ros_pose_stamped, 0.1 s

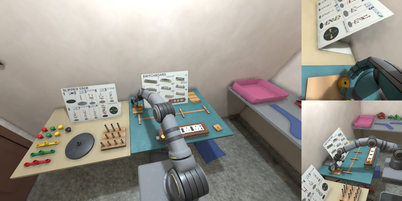R 662 175 37, 0 0 -100, 77 64 0, 29, tips 13 19 104, 20 61 105, 6 61 105. Base. Head -10 44. Camera 21 145 695, 71 -12 -69, -17 -98 0
pose: {position: {x: 0.6621, y: 0.1754, z: 0.0374}, orientation: {x: -0.425, y: -0.905, z: 0.002, w: 0.001}}
gripper: {position: 0.0289}
thumb: {thumb_x: 0.0127, thumb_y: 0.0191, thumb_z: 0.1041}
index: {index_x: 0.0199, index_y: 0.0606, index_z: 0.1051}
middle: {middle_x: 0.0058, middle_y: 0.0607, middle_z: 0.1050}
base: {forward: 0.0000, left: 0.0000, turn_left: 0.000}
head: {pan: -0.173, tilt: 0.766}

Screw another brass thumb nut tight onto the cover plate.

pose: {position: {x: 0.6622, y: 0.1750, z: 0.0255}, orientation: {x: -0.425, y: -0.905, z: 0.002, w: 0.001}}
gripper: {position: 0.0263}
thumb: {thumb_x: 0.0127, thumb_y: 0.0209, thumb_z: 0.1041}
index: {index_x: 0.0199, index_y: 0.0603, index_z: 0.1051}
middle: {middle_x: 0.0058, middle_y: 0.0592, middle_z: 0.1050}
